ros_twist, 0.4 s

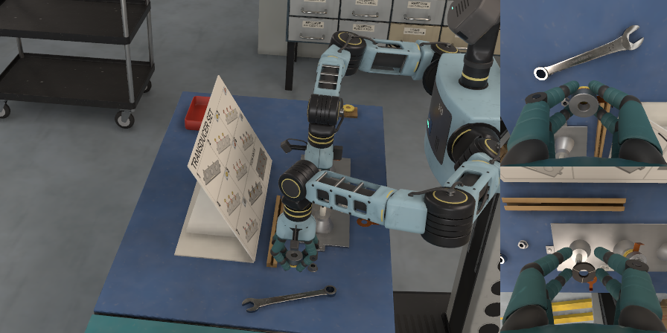R 415 116 114, 1 0 -100, -9 -100 0, 29, tips 18 -23 131, 19 22 131, -19 26 132, -19 -25 132. L 472 330 72, 0 0 -100, 99 -10 0, 12, tips 19 14 129, 19 -14 130, -19 -16 130, -19 16 130. Base. Camera 565 1517 1164, 1 -82 -58, -100 -2 2

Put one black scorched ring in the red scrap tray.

right_twist: {linear: {x: 0.048, y: -0.267, z: 0.002}, angular: {x: -0.03, y: -0.30, z: 0.00}}
right_gripper: {position: 0.030}
right_thumb: {thumb_x: 0.000, thumb_y: 0.000, thumb_z: 0.000}
right_index: {index_x: 0.000, index_y: 0.000, index_z: 0.000}
right_middle: {middle_x: 0.000, middle_y: -0.006, middle_z: -0.002}
right_ring: {ring_x: 0.000, ring_y: 0.006, ring_z: -0.002}
left_twist: {linear: {x: 0.000, y: -0.001, z: 0.000}, angular: {x: 0.00, y: 0.00, z: 0.00}}
left_gripper: {position: 0.000}
left_thumb: {thumb_x: 0.000, thumb_y: 0.000, thumb_z: 0.000}
left_index: {index_x: 0.000, index_y: 0.000, index_z: 0.000}
left_middle: {middle_x: 0.000, middle_y: 0.000, middle_z: 0.000}
left_ring: {ring_x: 0.000, ring_y: 0.000, ring_z: 0.000}
cmd_vel: {linear: {x: 0.000, y: 0.000}, angular: {z: 0.000}}
